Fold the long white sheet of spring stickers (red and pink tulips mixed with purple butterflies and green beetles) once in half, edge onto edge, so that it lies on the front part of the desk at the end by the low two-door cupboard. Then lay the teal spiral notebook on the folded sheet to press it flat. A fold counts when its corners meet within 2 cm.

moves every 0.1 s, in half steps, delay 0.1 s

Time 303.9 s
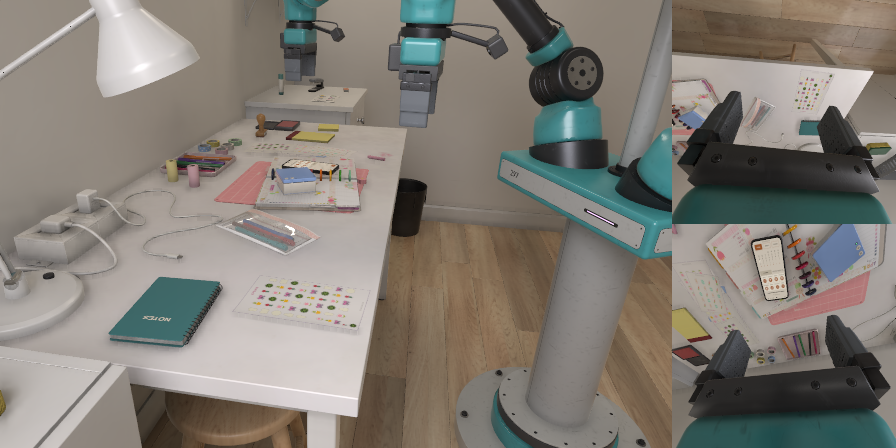C524 R478543563500600500473500404094 L530541432500600500472500404094

hold
L496504498500504500500
L491510494500510500500
L482524489500520497500
L470536483500532497500
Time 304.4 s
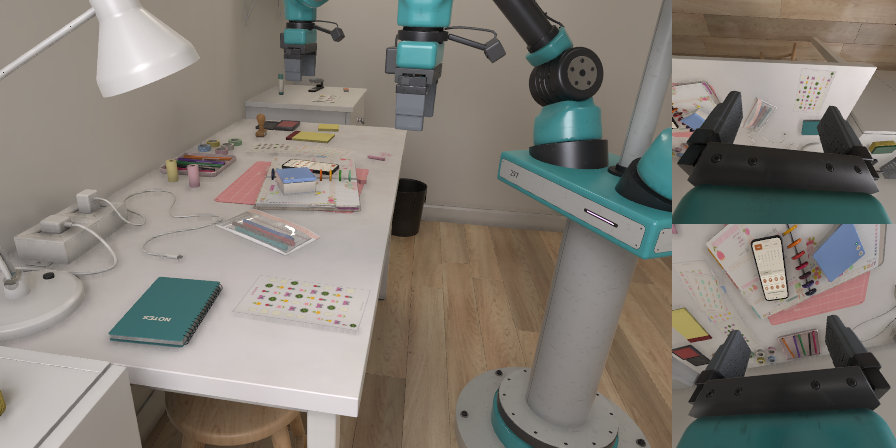C524 R478543563500600500473500404094 L528543431500600500467500406094

L460548480500542497500
L456552478502546499500
L455554476500548500500
L455554476500550500500
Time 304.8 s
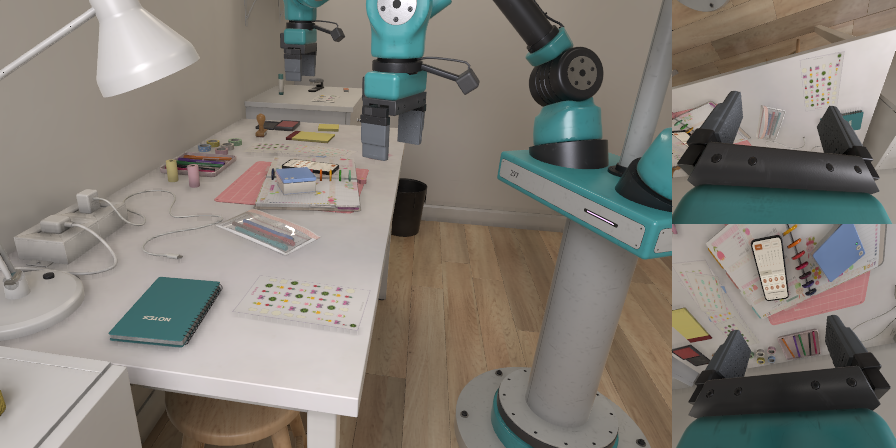C524 R478543563500600500473500404094 L519553426502600501439502421094

L455554476501548502500
L454554475501548502500
L454554475501548502500
L452556476501550502500
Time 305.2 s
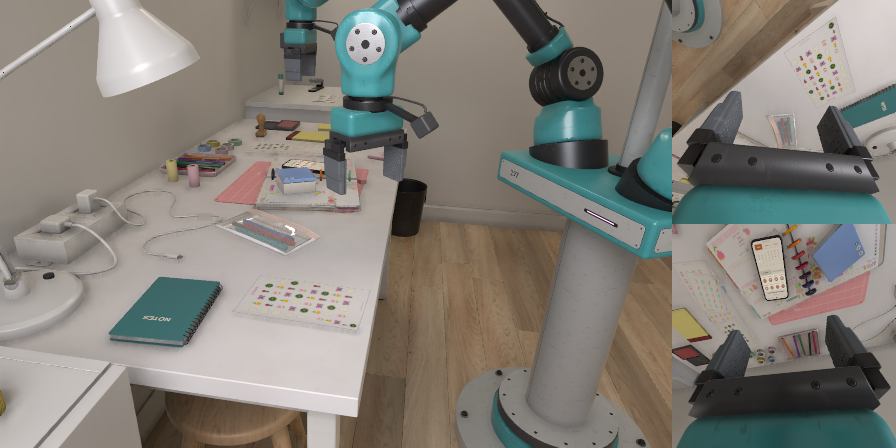C524 R478543563500600500473500404094 L509565421502600500414502449094

L453554478500550503500
L455554476500548503500
L455558476501548504500
L455564476501546504500
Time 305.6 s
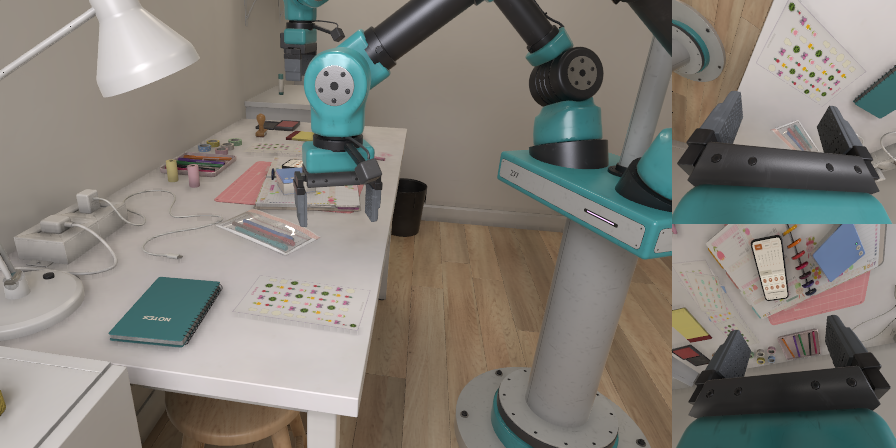C524 R478543563500600500473500404094 L499578416501600500401501485094

L462566479500540503500
L467568482498536501500
L475562486498528501500
L483554490498518501500
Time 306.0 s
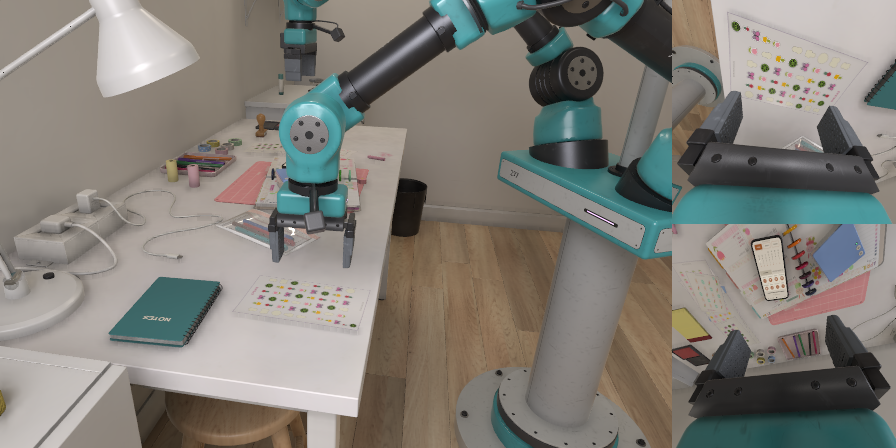C524 R478543563500600500473500404094 L491593411500600500401500515094

L488540494500512500500
L493526498
L496512498500502500500
hold
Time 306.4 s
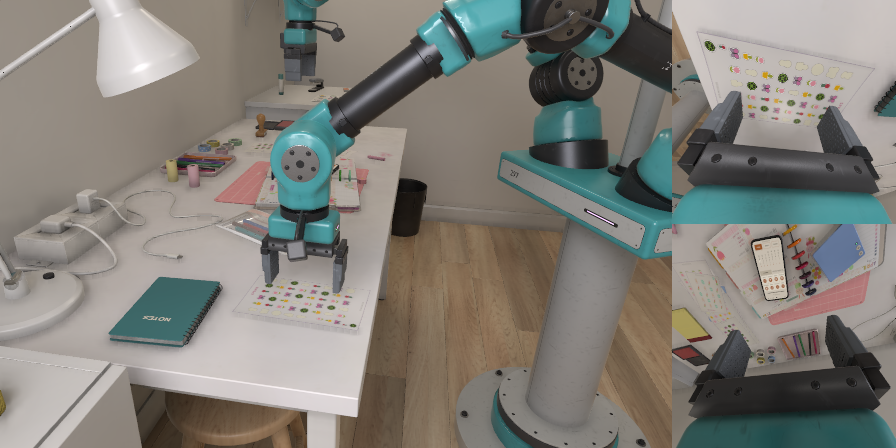C524 R478543563500600500473500404094 L489600410500600500403500522094

hold
hold
L500510500
L502526499
L500534497
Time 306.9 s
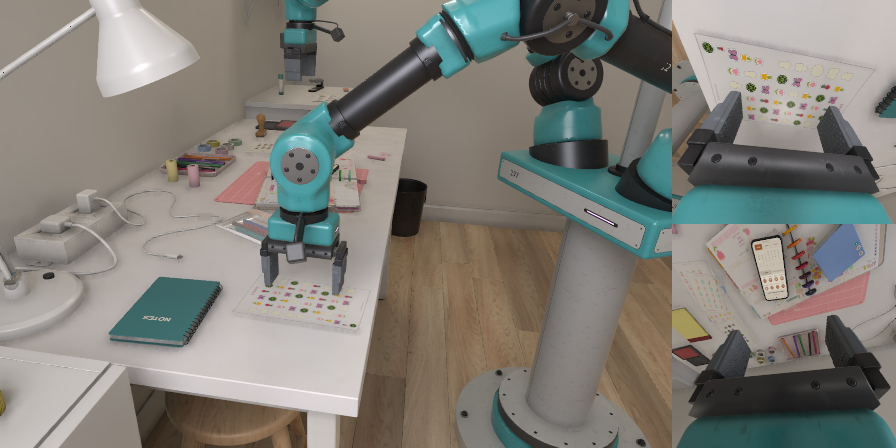C524 R478543563500600500473500404094 L489601410500600500403500523094

L499530498498500501500
L500524500
L500518500
L500514500
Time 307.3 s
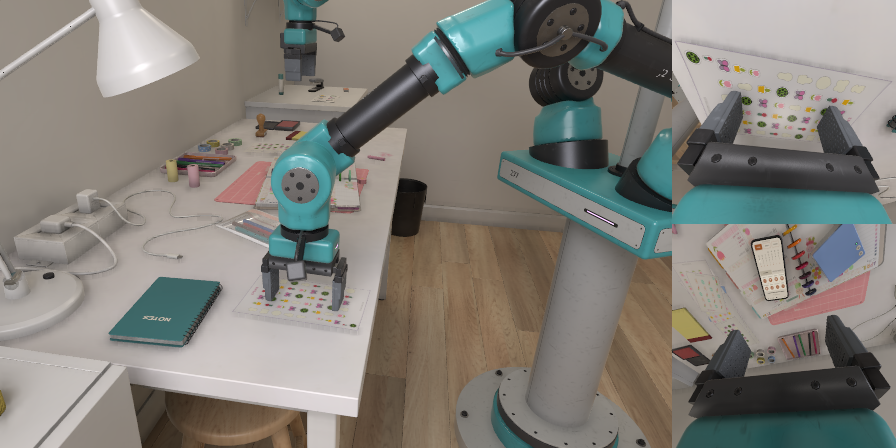C524 R478543563500600500473500404094 L489608410500600500403500523094

L500516500
hold
hold
L500516500500500500490
L500516500500500500490
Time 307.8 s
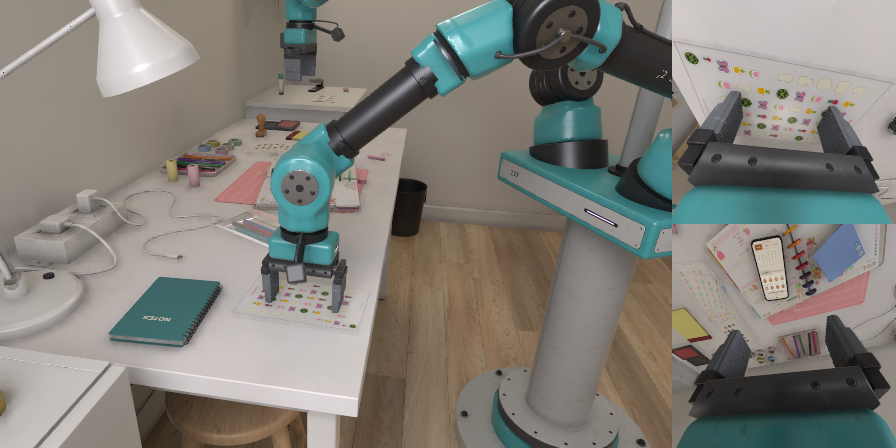C524 R478543563500600500473500404094 L489608410500600500403500523094

L501514502500500500490
L503514500500500500490
L503514500500500500490
L501514502500500500490
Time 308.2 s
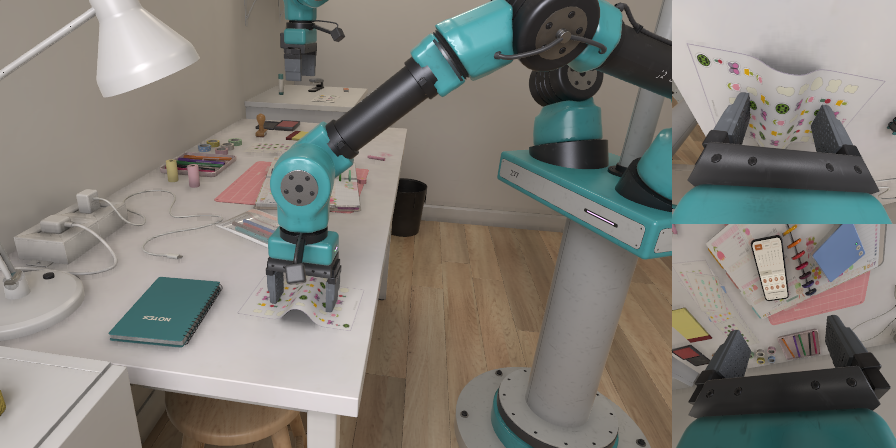C524 R478543563500600500473500404094 L488608410500600500403500523076

L501516502500500500490
hold
L501514502500500500497
hold
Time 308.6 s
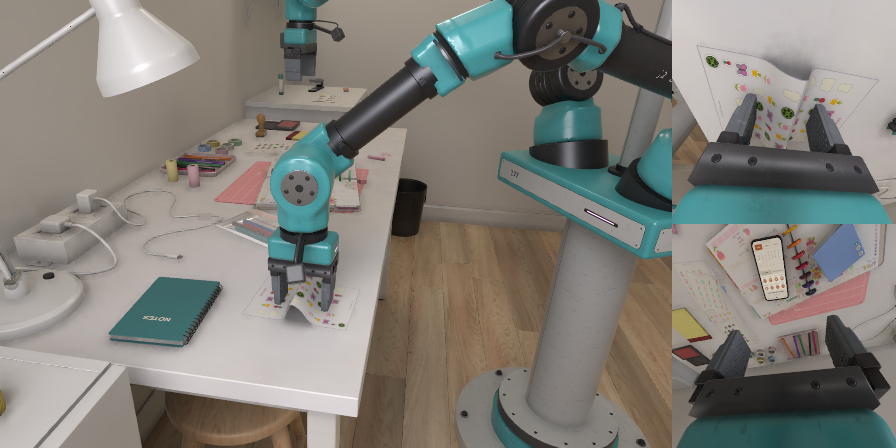C524 R478543563500600500473500404094 L488608410500600500403500523063

hold
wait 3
L500500500500500500490
L501498502500500500490
L501494502500500500490
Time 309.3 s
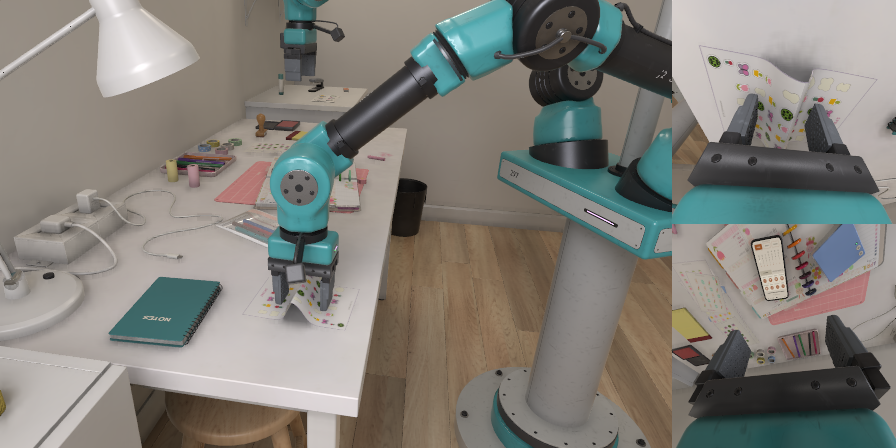C524 R478543563500600500473500404094 L488608410500600500403500523056

L501488502500500500490
L500482500498500501490
L500482500500500500490
L500488500500500500490
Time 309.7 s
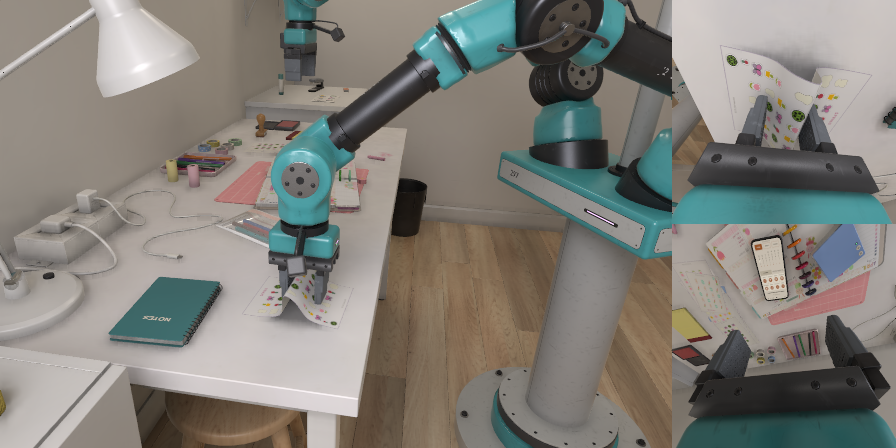C524 R478543563500600500473500404094 L489605410500600499403500523036

L500492500500500500490
L500490503502502506490
L496482505504502512490
L493470508507504522490
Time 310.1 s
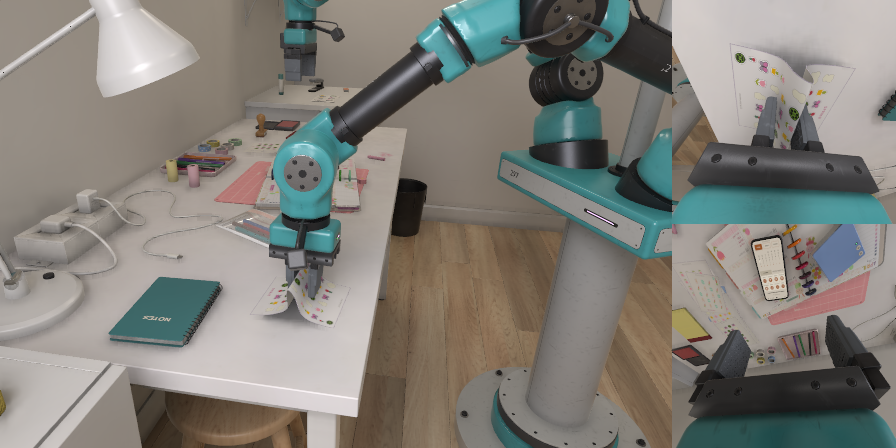C524 R478543563500600500473500404094 L488603410497600501403496523016

L490462510508504531494
L488454511509504536495
L489454516508504537500
L491460514508502537500
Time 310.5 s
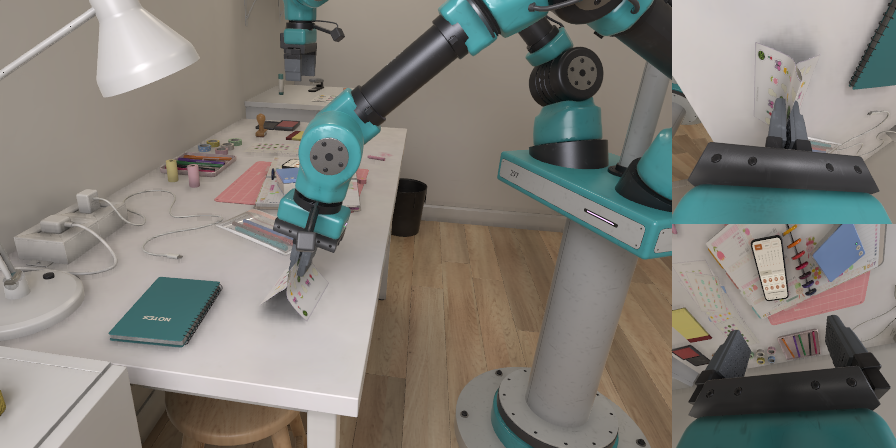C524 R478543563500600500473500404094 L486594413473596507407472525002

L492470513508502537500
L496484515508500537500
L499496518508500534500
L500504520508500531500
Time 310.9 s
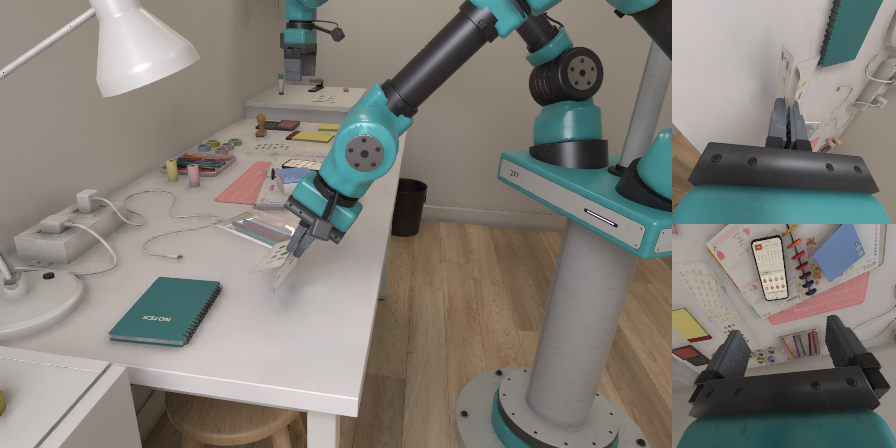C524 R478543563500600500473500404094 L485588416448585512419447524002

L500506517506498528500
L501506512504496525500
L502508513502496529500
L509510516504496532500
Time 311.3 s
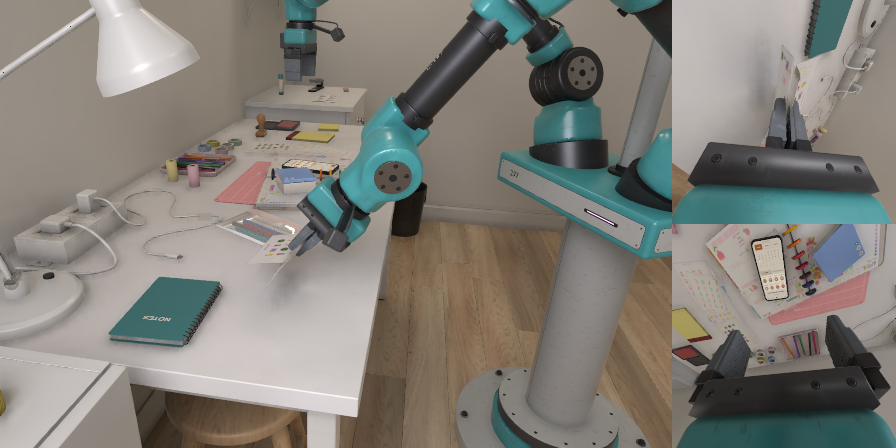C524 R478543563500600500473500404094 L485589419431571514432430520002

L532518509504494525500
L557528500504494515500
L565530494504496502500
L566530491505496494500
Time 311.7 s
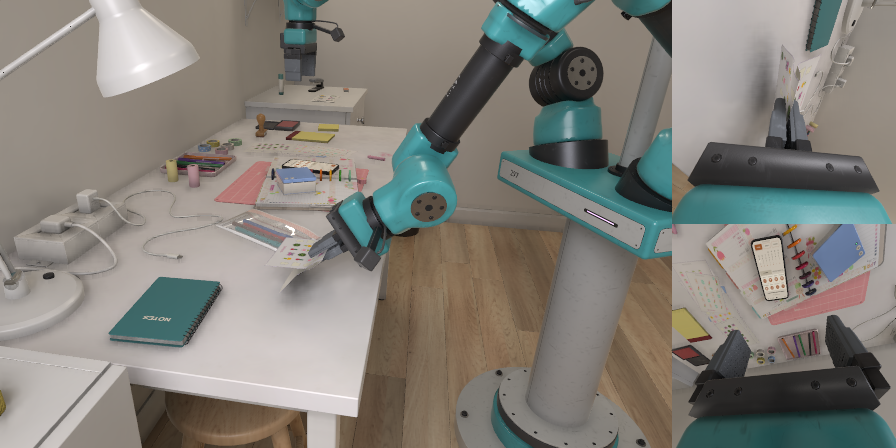C524 R478543563500600500473500404094 L494594421420559513443420515002

L564528489504496492500
L560524490504498492500
L544518492502498493500
L526512495
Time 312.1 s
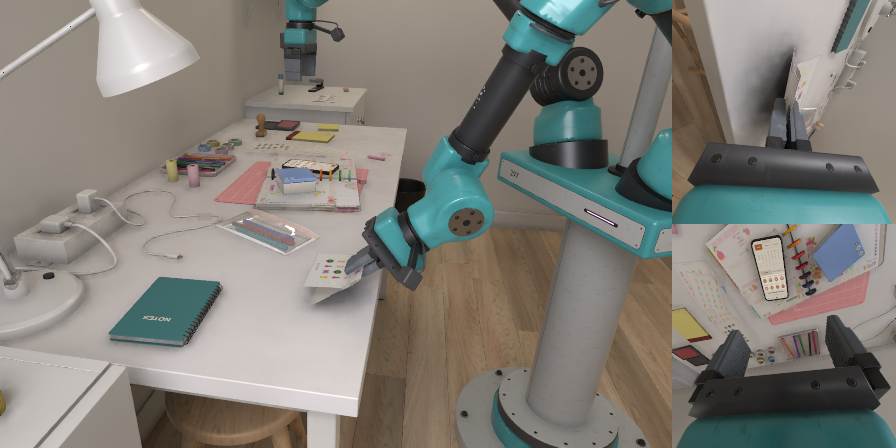C524 R478543563500600500473500404094 L507600418424563513438422512002

L513506498500500497500
L504502499
hold
hold
L500500500500500500540
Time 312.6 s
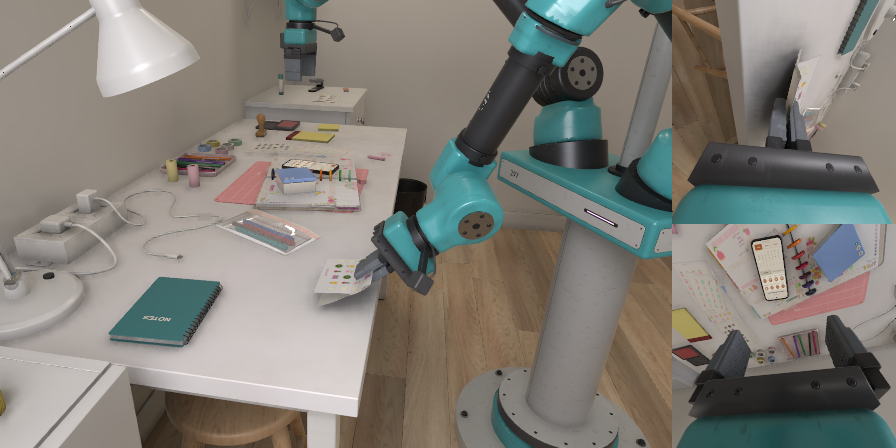C524 R478543563500600500473500404094 L510601418425564513437423511002

L500500500500500500540
L500500500500500500540
L498500501500500500539
hold
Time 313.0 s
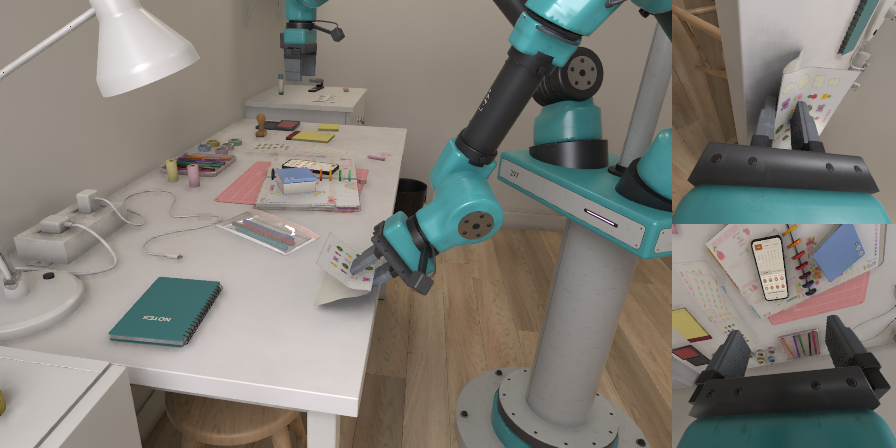C524 R478543563500600500473500404094 L510601418425564513437423511026

L500500500
hold
hold
L502500499
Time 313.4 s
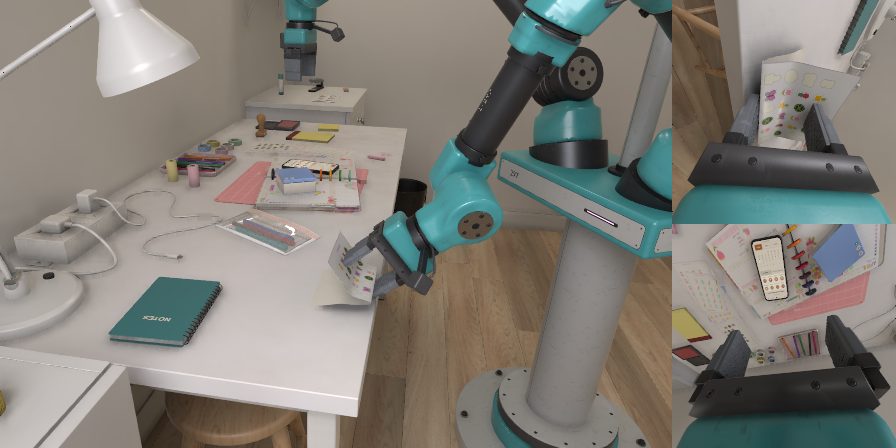C524 R478543563500600500473500404094 L510601418425564513437423511056

L509500498
L518500497
L526498495
L532498493
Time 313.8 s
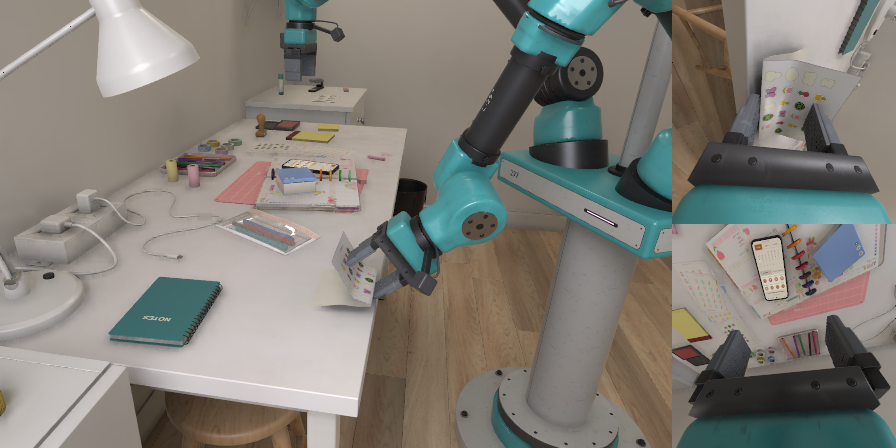C524 R478543563500600500473500404094 L512601418424564513437423511056

L522498496
hold
hold
hold
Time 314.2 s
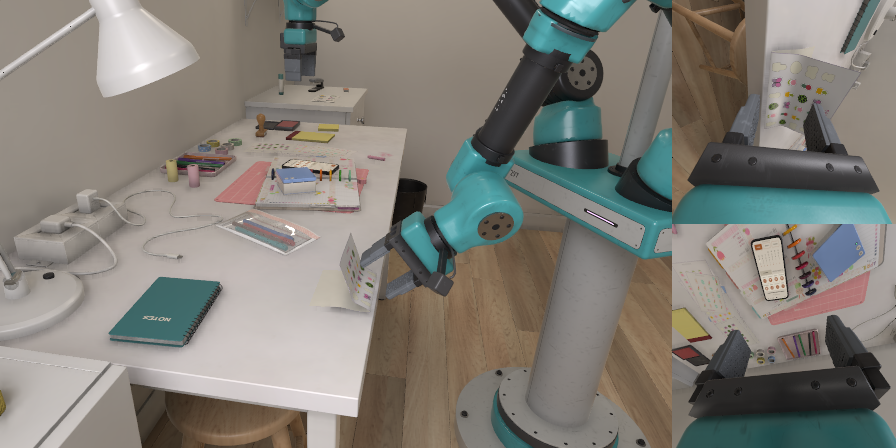C524 R478543563500600500473500404094 L516600417424564513437423511056

hold
L497498482500496500479
L493494460499494498500
L485488434500490497500
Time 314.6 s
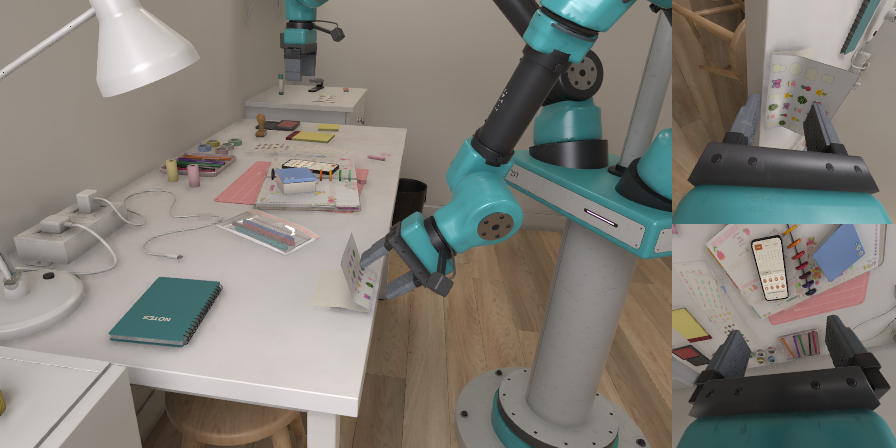C524 R478543563500600500473500404094 L516600416424564512437423510053

L481484414500486497500
L471482407499486496500
L457482415498488494500
L435484436500492493500
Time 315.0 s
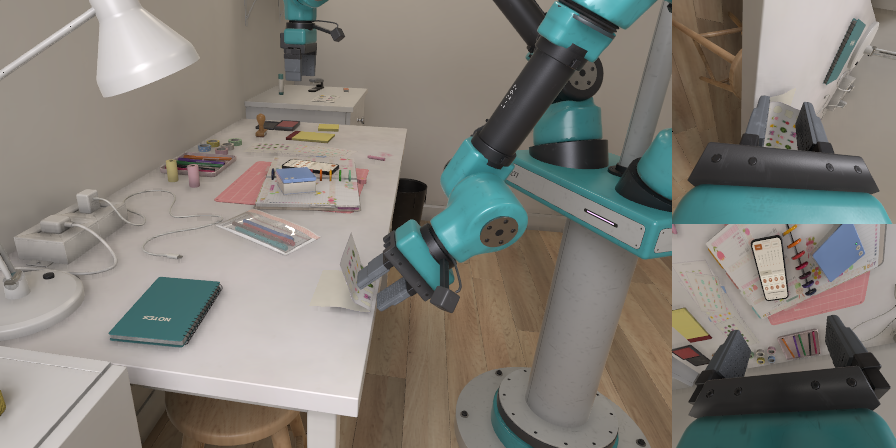C524 R478543563500600500473500404094 L511597398425566505434425505035

L416488468501496492500
L405492493501500492500
L402496513501502492500
L402496519501502492500
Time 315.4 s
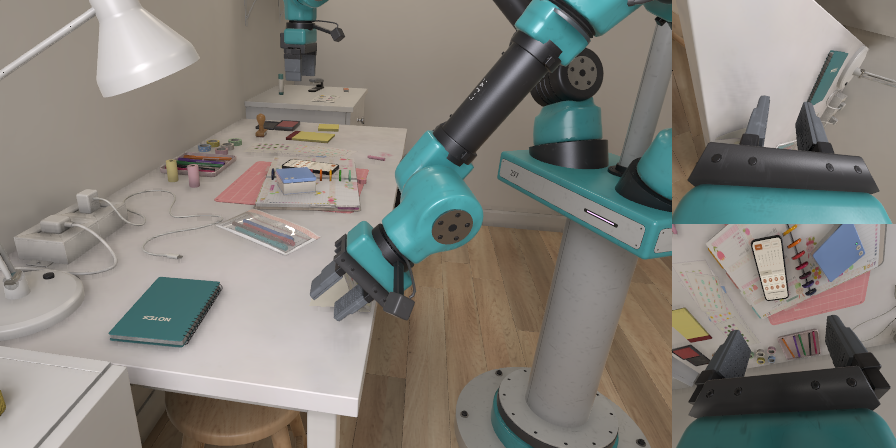C524 R478543563500600500473500404094 L491595390430571504429430502035

L403496520500502493500
L402496519500500493500
L402496519501498494500
L400496517500496497500
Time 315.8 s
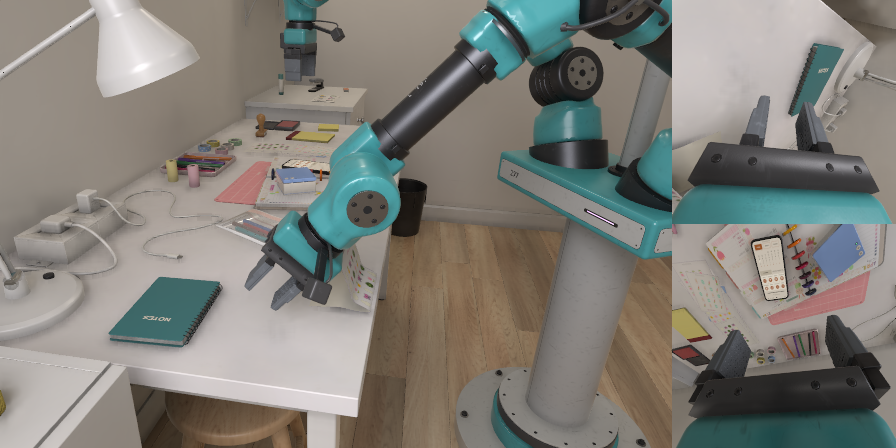C524 R478543563500600500473500404094 L472594394434575504425434503035

L403496517499496498500
L409502515498494501500
L417508512497492502500
L434518509498492504500
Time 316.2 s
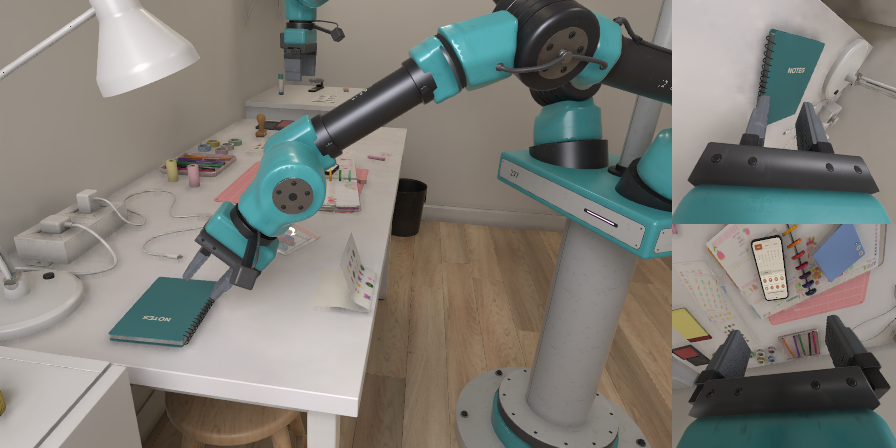C524 R478543563500600500473500404094 L451594398436577502423436501035

L449524508499494506500
L467522502499496506500
L484516502498496504500
L494506499
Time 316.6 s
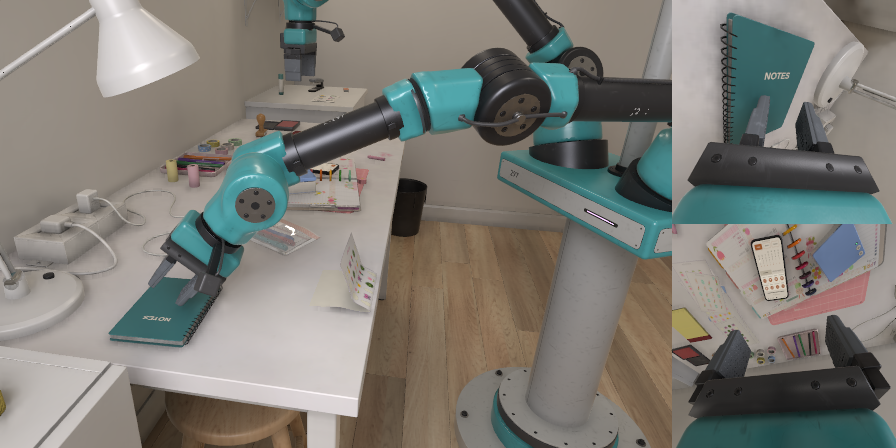C524 R478543563500600500473500404094 L440598400434575498425434498035

hold
L499500498
hold
hold
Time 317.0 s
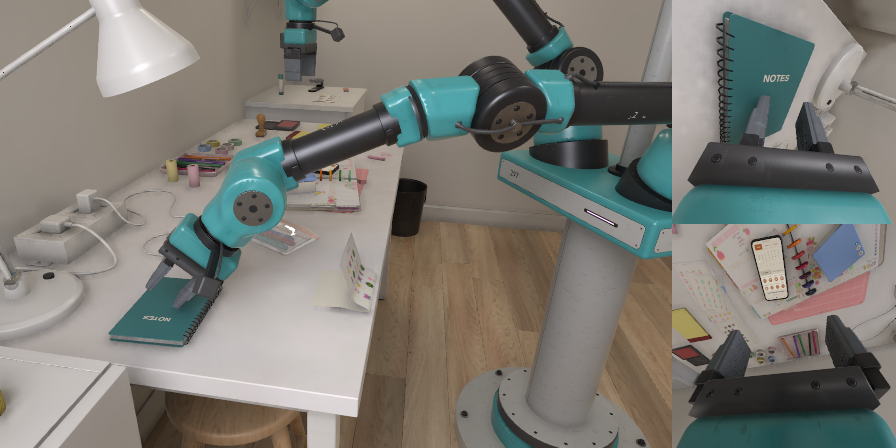C524 R478543563500600500473500404094 L439599400433574497426433497035

hold
L499508498501500504500
L498516497500500507500
L499516498501500504500
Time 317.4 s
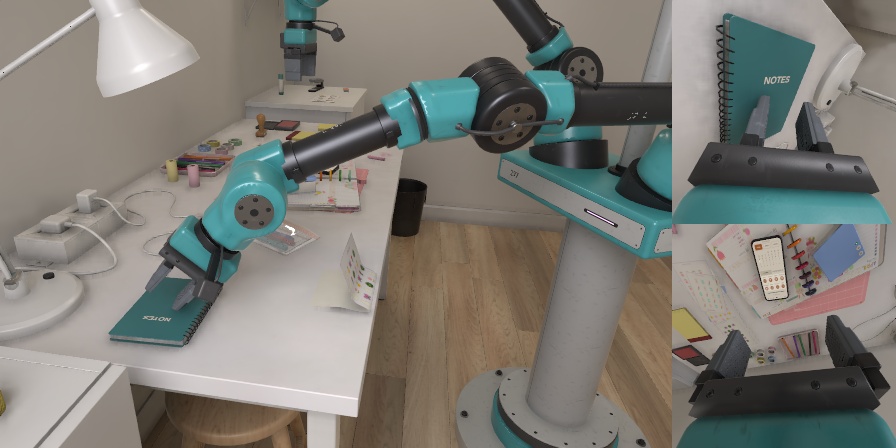C524 R478543563500600500473500404094 L439600400432573497427432497035

L502512499
L508512497
L516510491500502497500
L534510482500502493500
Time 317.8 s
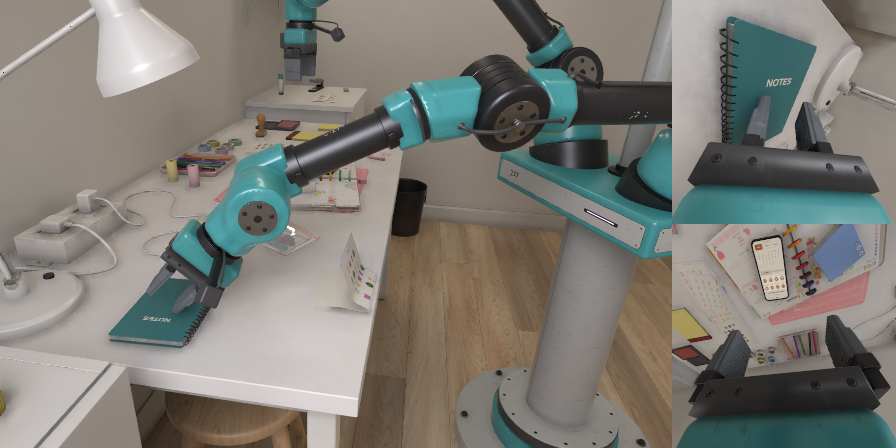C524 R478543563500600500473500404094 L440601398431572498428431497034

L548510474500500490500
L560510467500500487500
L567510463502500486500
L571510462502500486500
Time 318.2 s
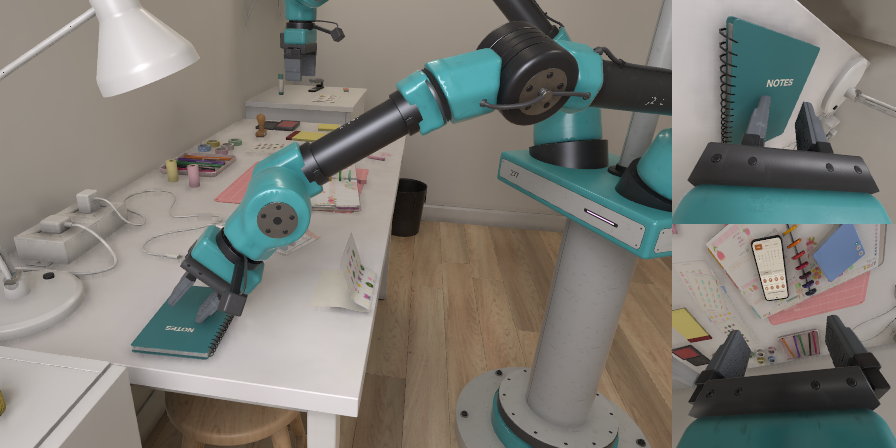C524 R478543563500600500473500404094 L450601393436577498423436497034

L571510462501500484500
L574510465501500484500
L576510468499500486500
L578510471500500487500
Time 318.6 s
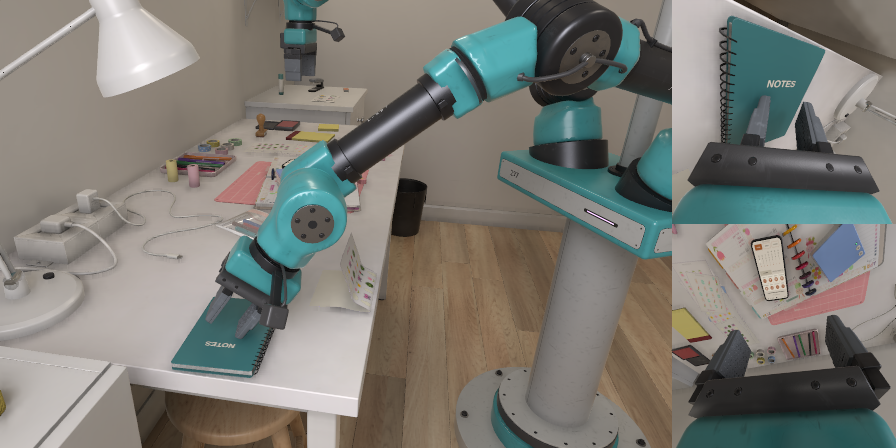C524 R478543563500600500473500404094 L465601385444583498417444497034

L578510477502500486500
L578510481501500484500
L581510485501500484500
L580510487501500484500
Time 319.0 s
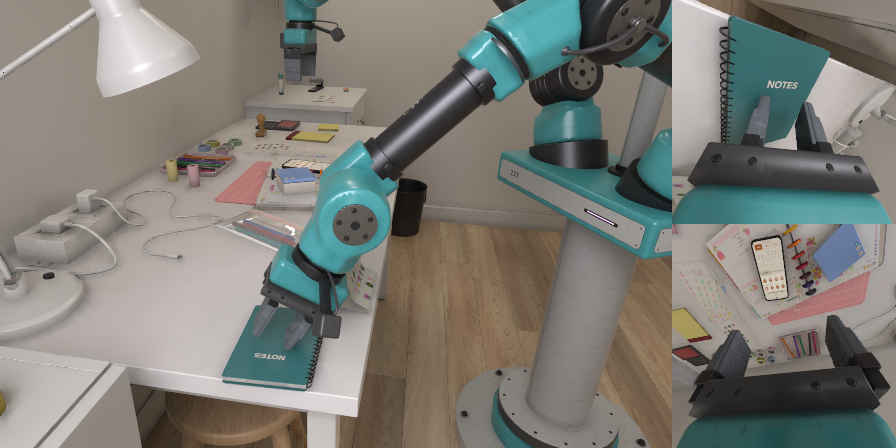C524 R478543563500600500473500404094 L482602380452588498412452497034

L578510487500500487500
L566508488502500489500
L554508492500500490500
L536508495500500493500
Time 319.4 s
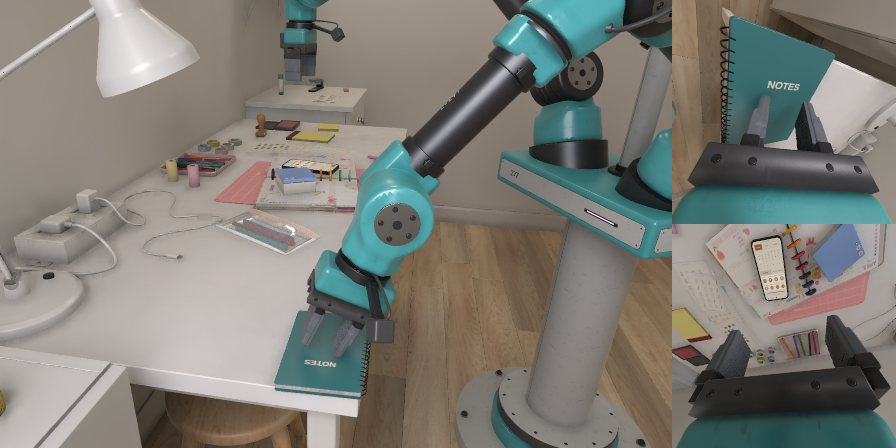C524 R478543563500600500473500404094 L497602377460592499408460496034

L522506496
L512506499500500497500
L504506499
hold
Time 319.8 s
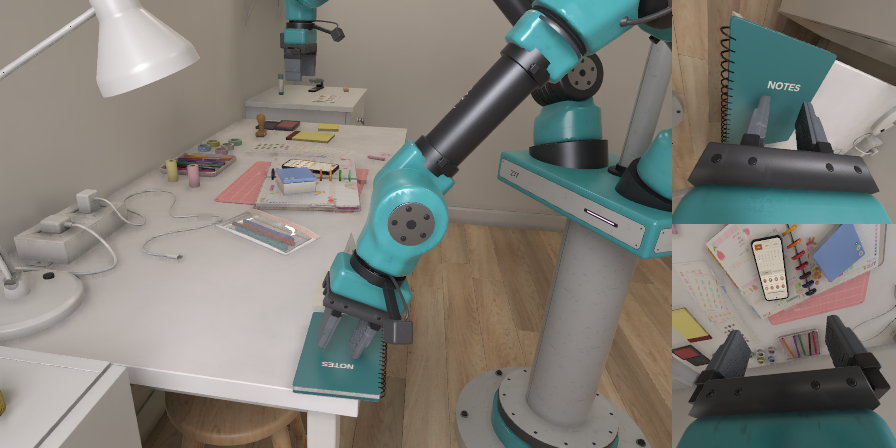C524 R478543563500600500473500404094 L501603377462593499407462496034

hold
L504486499499502506500
L512474499500506513500
L523478498501510522500
L534492499502512529500
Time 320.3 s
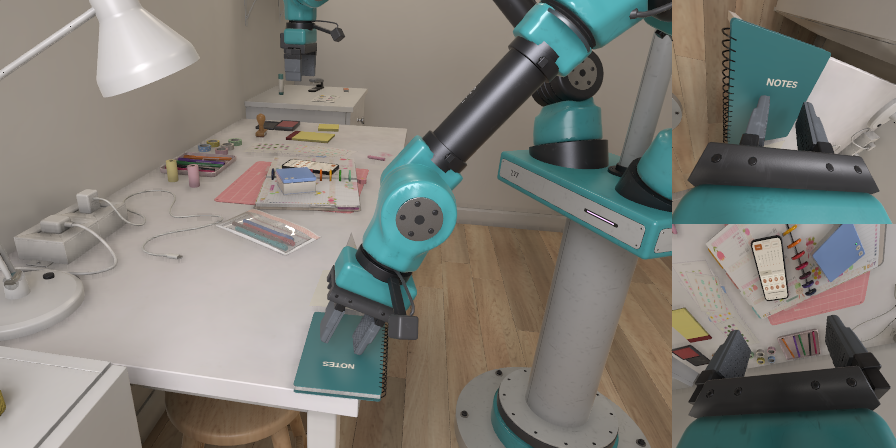C524 R478543563500600500473500404094 L502600376458591499409458498035

L542498499502512533500
L544502499502510533500
L544506499505510534500
L542504499506508535500
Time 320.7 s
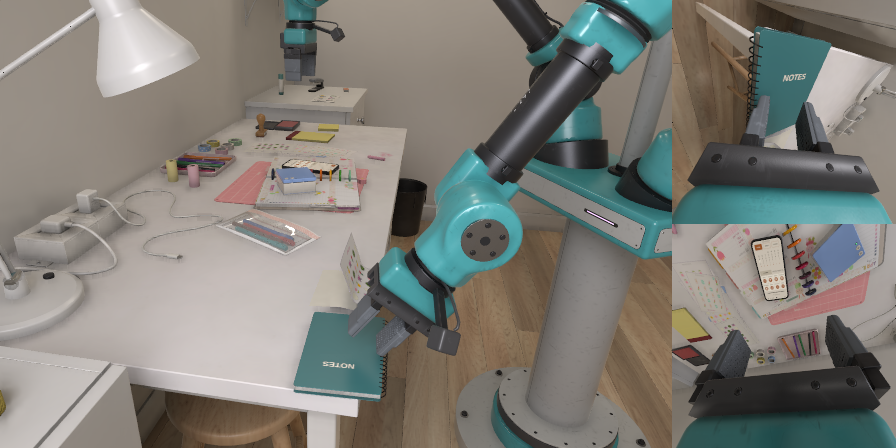C524 R478543563500600500473500404094 L512599376436576506424435505035

L542504499506506535500
L540504497505504536500
L532508496505502536500
L520510500504502535500
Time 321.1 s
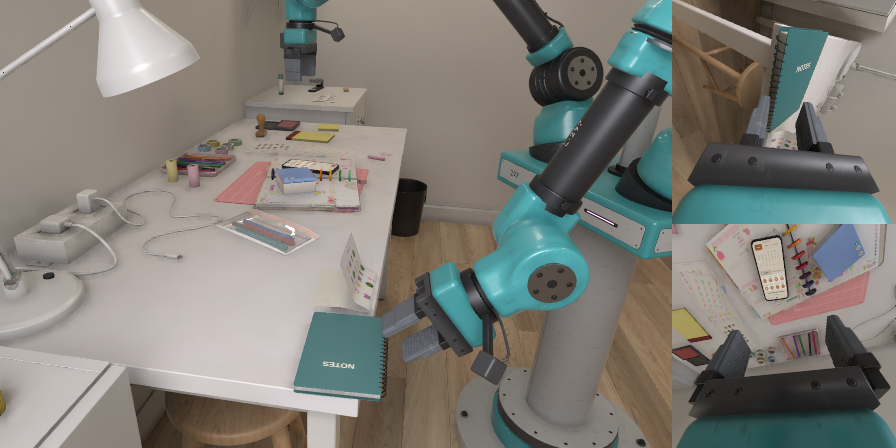C524 R478543563500600500473500404094 L520600376420559511442419505035

L510514500504502535500
L502516499504502535500
L500518500503500538500
L500516500503498538500
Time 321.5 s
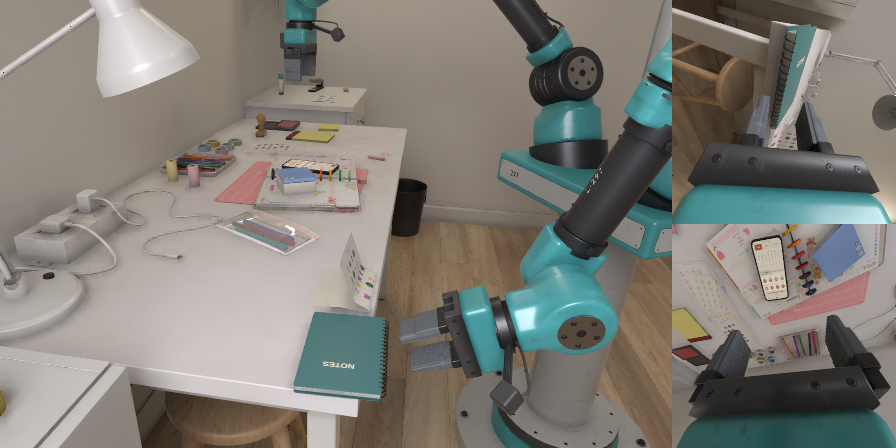C524 R478543563500600500473500404094 L523602376407535514465406503035

L499516498502498536500
L496516498501498534500
L484512502500498527500
L471508504502498519500
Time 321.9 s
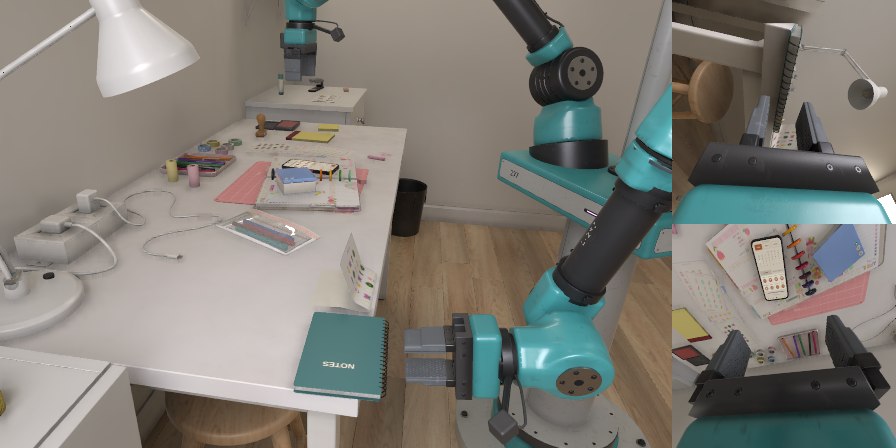C524 R478543563500600500473500404094 L522606376401506513494400501035

L464502505
L465500504
L474500505
L484500502
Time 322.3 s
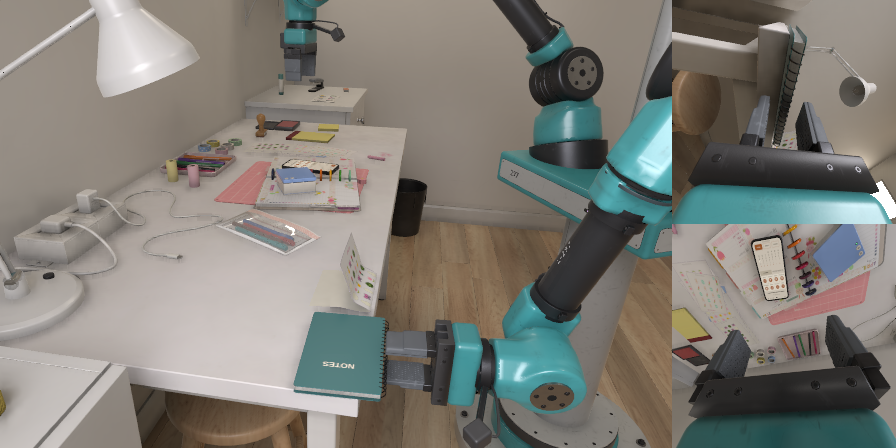C524 R478543563500600500473500404094 L516607376401500512500400500035

L493500500
hold
L500500500
hold
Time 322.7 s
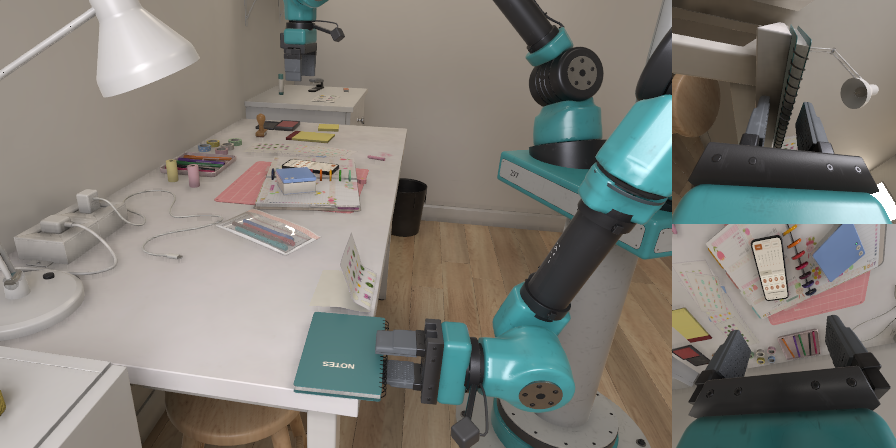C524 R478543563500600500473500404094 L514607377401500512500400500035

L500500500500500500473
hold
hold
hold
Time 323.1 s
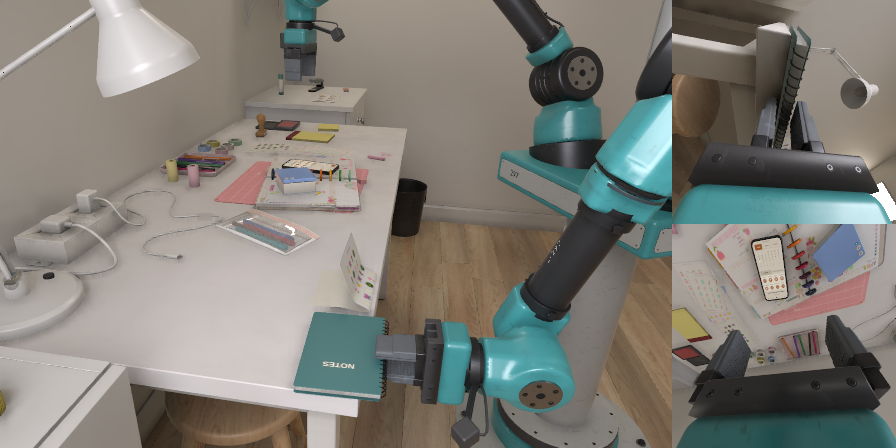C524 R478543563500600500473500404094 L514607377401500512500400500017

hold
hold
L500498500
L500484500
L500462500
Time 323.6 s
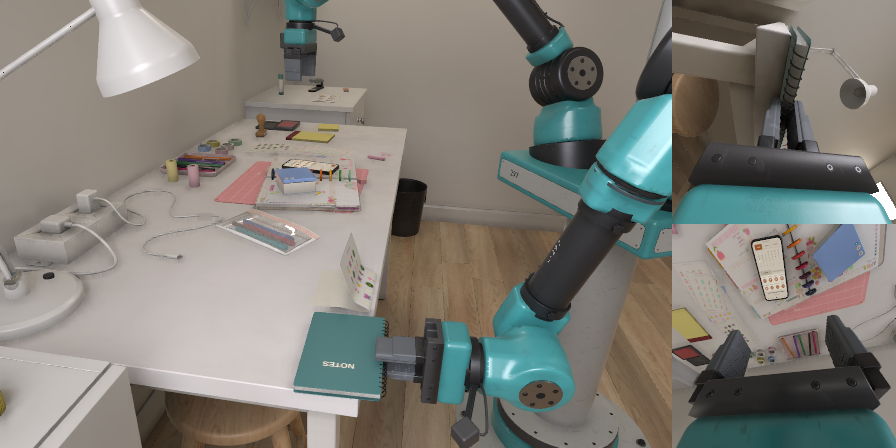C524 R478543563500600500473500404094 L514606377401500512500400500013

L493432500
L486410505
L484406519
L489416536501502502500
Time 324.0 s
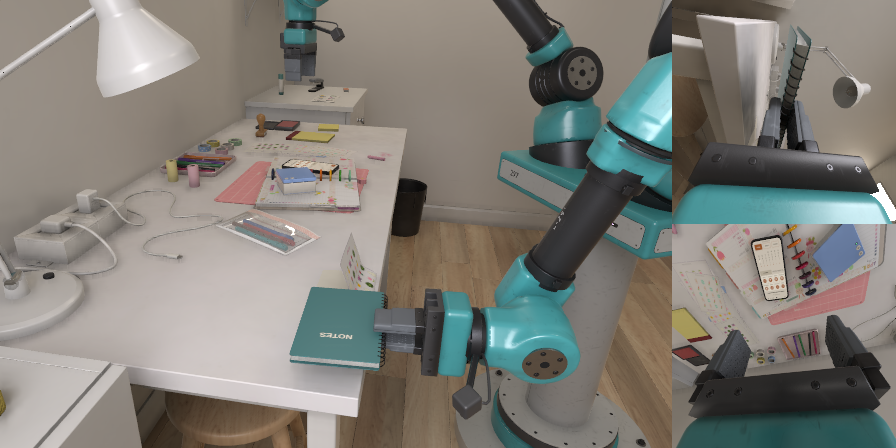C524 R478543563500600500473500404094 L512593377401501512499400500013

L502446563500504503500
L519476588500504503500
L527494600501504502500
L530502600
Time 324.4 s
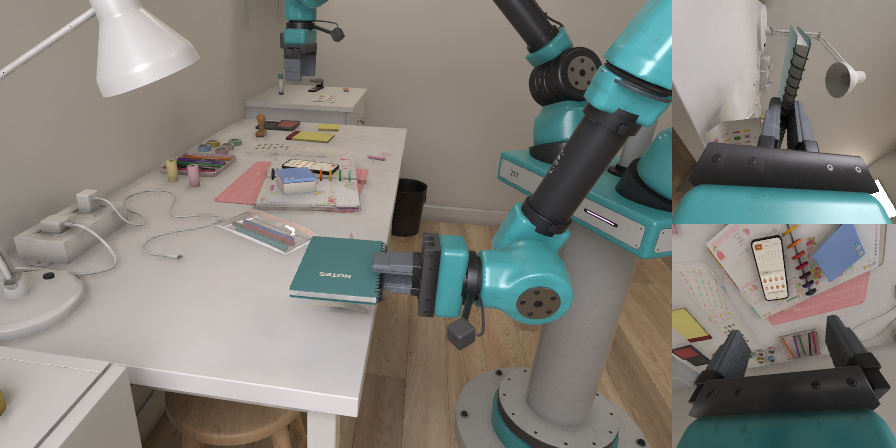C524 R478543563500600500473500404094 L513581390401500514500400501013

L527504597500504500500
L525504591
L520502567501504502500
L513502540
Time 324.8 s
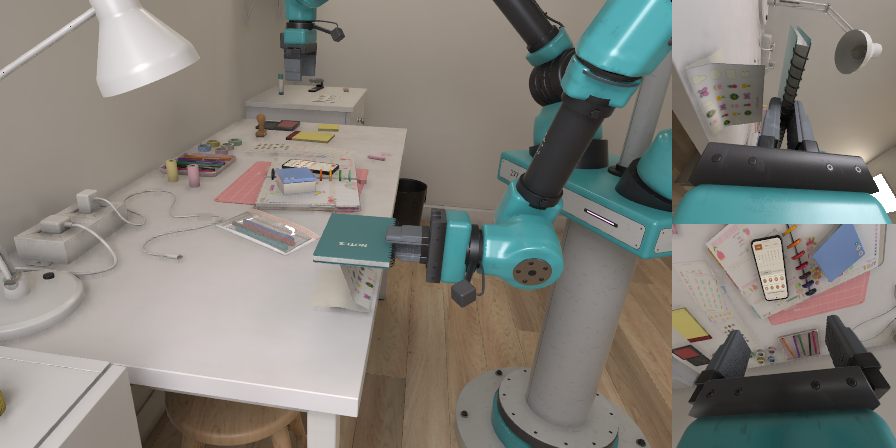C524 R478543563500600500473500404094 L519581412401500516500400500013

L506500518
hold
hold
L499500498
hold
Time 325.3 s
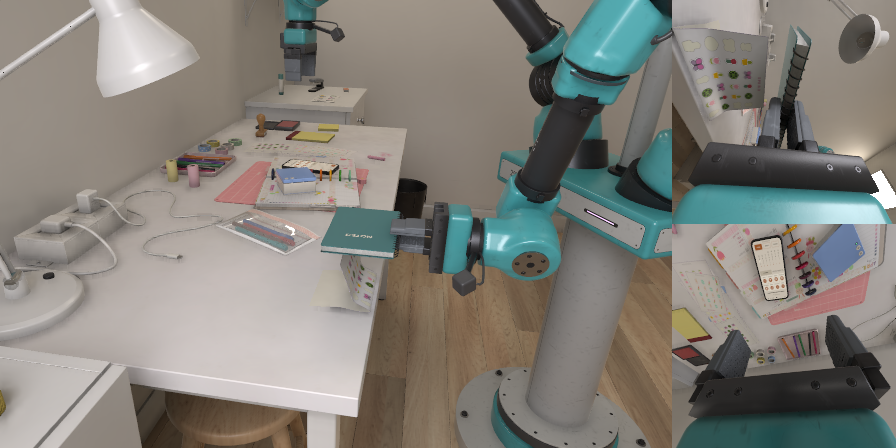C524 R478543563500600500473500404094 L521581417402500517500400500013

hold
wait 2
L498510501
L498522501
L498536501
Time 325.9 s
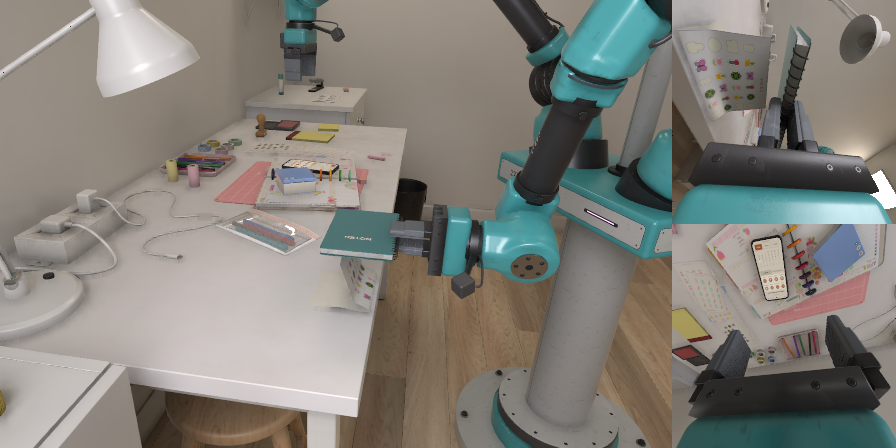C524 R478543563500600500473500404094 L521583417402500517500400500013

L496548501
L493554500
L494556502
L498556501
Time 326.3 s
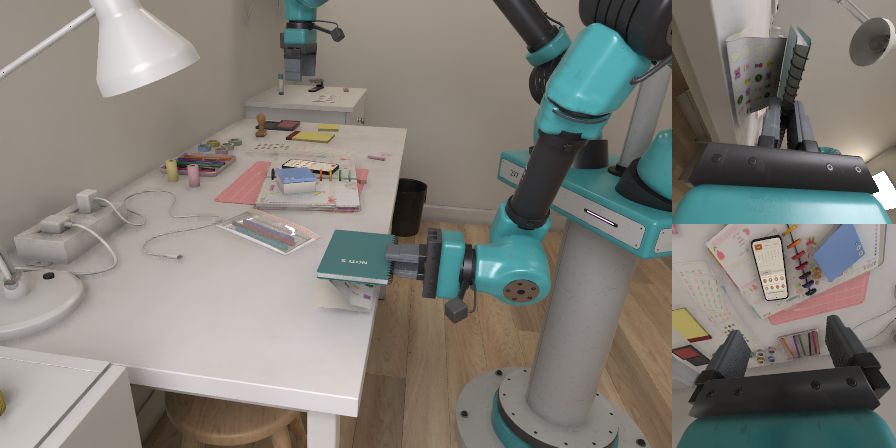C524 R478543563500600500473500404094 L520594417402500517500400500013

L500554500
L500544500
L500530500
L500518500
